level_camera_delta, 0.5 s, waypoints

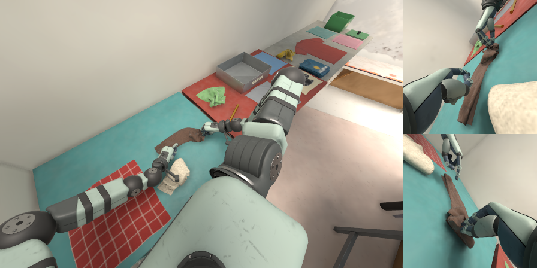R 14 653 406, -40 91 10, -89 -41 19, 0, tips 12 33 106, 18 42 105, 4 42 106, -10 38 102. L -147 643 278, 5 93 36, -17 36 -92, 0, tips 27 -66 79, 24 -92 102, 5 -34 53, -8 -32 49. Base. Head -52 58. Camera 1491, 0 85 53, 100 0 0

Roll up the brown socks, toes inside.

R490488502494500475500t502518493i499490496m500495497r500501501 L500499500500500500501t500500500i500501501m500500500r500500500 B500500500
